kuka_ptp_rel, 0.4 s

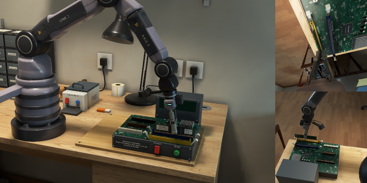R joints 5 55 89 4 25 -9, 535 -42 843, 19 2 -98, -1 100 1, 2. Camera 711 -1018 1268, -28 91 -30, 95 31 3

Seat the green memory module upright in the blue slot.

PTP_REL {A1 -3.36, A2 -2.14, A3 5.09, A4 -0.69, A5 -4.85, A6 3.82}
GRIP(0.0)
